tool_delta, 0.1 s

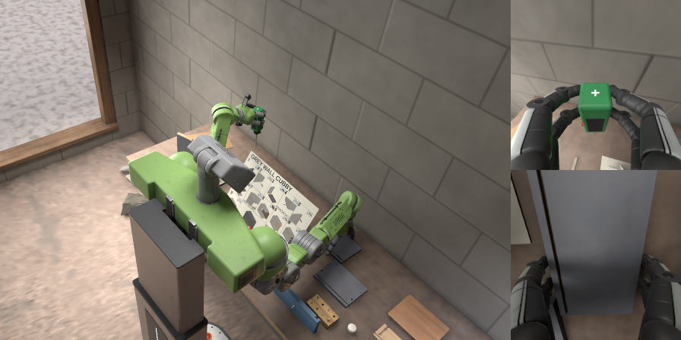R 487 1526 1235, 1 100 0, 79 -1 62, 126, tips 19 -74 146, 18 72 146, -18 72 146, -18 -75 146. L 106 1127 1585, 57 43 70, 78 0 -63, 35, tips 19 24 146, 18 -27 145, -18 -26 145, -18 25 146. Base. Camera 2340, 6 67 74, 100 -8 0

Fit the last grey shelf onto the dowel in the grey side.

R500500500500500500486t500510503i500483504m500483504r500517505 L501500499500500500485t501463481i498550471m498551466r498451471 B500500500
